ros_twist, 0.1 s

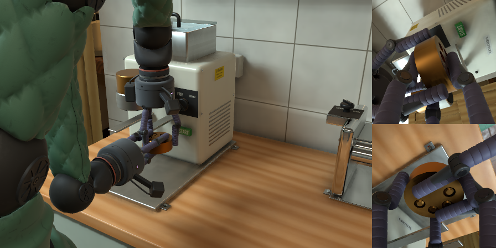R 485 -45 175, 0 0 -100, -100 -1 0, 66. L 482 -44 178, 100 0 0, 0 -1 -100, 36. Camera -136 -524 538, 78 50 -38, 54 -84 -1

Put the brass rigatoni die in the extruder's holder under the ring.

right_twist: {linear: {x: 0.001, y: -0.002, z: -0.008}, angular: {x: 0.01, y: -0.03, z: 0.00}}
right_gripper: {position: 0.085}
left_twist: {linear: {x: 0.000, y: 0.000, z: 0.000}, angular: {x: 0.00, y: 0.00, z: 0.00}}
left_gripper: {position: 0.011}
